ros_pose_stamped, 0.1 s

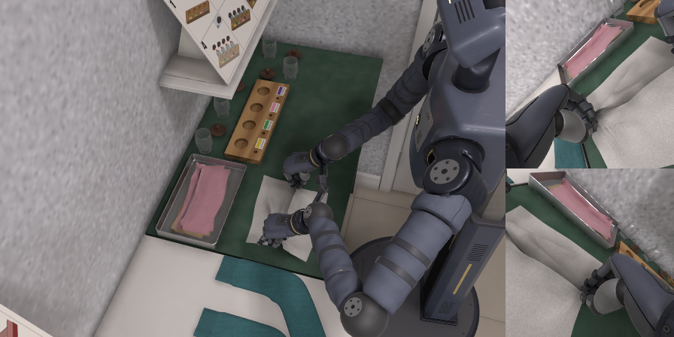R 436 -23 28, 3 0 -100, 100 -8 3, 0, tips 15 33 124, 21 45 124, 4 44 124, -13 47 122, -28 49 109. L 452 179 49, 3 0 -100, -98 21 -3, 0, tips 17 -41 122, 21 -57 123, 4 -47 126, -12 -47 121, -27 -89 109. Base. Camera 320 950 1372, 15 -60 -79, -98 -18 -5
right_pose: {position: {x: 0.4357, y: -0.0228, z: 0.0284}, orientation: {x: 0.736, y: 0.677, z: 0.008, w: 0.011}}
right_gripper: {position: 0.0000}
right_thumb: {thumb_x: 0.0152, thumb_y: 0.0326, thumb_z: 0.1235}
right_index: {index_x: 0.0211, index_y: 0.0451, index_z: 0.1239}
right_middle: {middle_x: 0.0040, middle_y: 0.0443, middle_z: 0.1245}
right_ring: {ring_x: -0.0126, ring_y: 0.0470, ring_z: 0.1221}
right_little: {little_x: -0.0279, little_y: 0.0490, little_z: 0.1094}
left_pose: {position: {x: 0.4523, y: 0.1793, z: 0.0487}, orientation: {x: -0.628, y: 0.778, z: -0.012, w: 0.013}}
left_gripper: {position: 0.0000}
left_thumb: {thumb_x: 0.0171, thumb_y: -0.0406, thumb_z: 0.1219}
left_index: {index_x: 0.0209, index_y: -0.0572, index_z: 0.1233}
left_middle: {middle_x: 0.0038, middle_y: -0.0475, middle_z: 0.1260}
left_ring: {ring_x: -0.0121, ring_y: -0.0474, ring_z: 0.1213}
left_little: {little_x: -0.0275, little_y: -0.0888, little_z: 0.1093}
base: {forward: 0.0000, left: 0.0000, turn_left: 0.000}

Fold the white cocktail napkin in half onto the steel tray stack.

right_pose: {position: {x: 0.4346, y: -0.0221, z: 0.0393}, orientation: {x: 0.735, y: 0.678, z: 0.008, w: 0.013}}
right_gripper: {position: 0.0002}
right_thumb: {thumb_x: 0.0164, thumb_y: 0.0406, thumb_z: 0.1216}
right_index: {index_x: 0.0205, index_y: 0.0410, index_z: 0.1223}
right_middle: {middle_x: 0.0041, middle_y: 0.0436, middle_z: 0.1241}
right_ring: {ring_x: -0.0126, ring_y: 0.0469, ring_z: 0.1221}
right_little: {little_x: -0.0277, little_y: 0.0496, little_z: 0.1094}
left_pose: {position: {x: 0.4525, y: 0.1795, z: 0.0484}, orientation: {x: -0.628, y: 0.778, z: -0.011, w: 0.013}}
left_thumb: {thumb_x: 0.0161, thumb_y: -0.0436, thumb_z: 0.1209}
left_index: {index_x: 0.0210, index_y: -0.0572, index_z: 0.1232}
left_middle: {middle_x: 0.0040, middle_y: -0.0436, middle_z: 0.1239}
left_ring: {ring_x: -0.0122, ring_y: -0.0476, ring_z: 0.1214}
left_little: {little_x: -0.0270, little_y: -0.0896, little_z: 0.1091}
base: {forward: -0.0001, left: 0.0000, turn_left: 0.000}
